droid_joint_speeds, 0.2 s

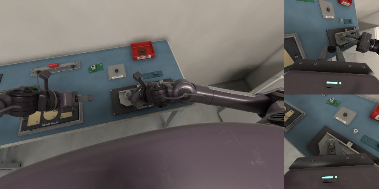R joints 24 52 -62 127 -23 -46 -115, 417 -32 60, 55 44 -71, 63 -77 0, 21. L joints 85 82 -107 130 -33 3 117, 401 145 120, 27 -63 -73, -35 -77 54, 27. Torso joints 773. Base. Head -14 62. Camera 116 -14 614, 45 -11 -89, -24 -97 0

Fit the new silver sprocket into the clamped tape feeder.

[-0.03, 0.00, -0.06, -0.05, 0.14, 0.03, -0.12, 1.00, 0.00, 0.00, 0.00, 0.00, 0.00, 0.00, 0.00, 1.00, 0.000, 0.000, 0.000, 0.00, 0.00, 0.00]
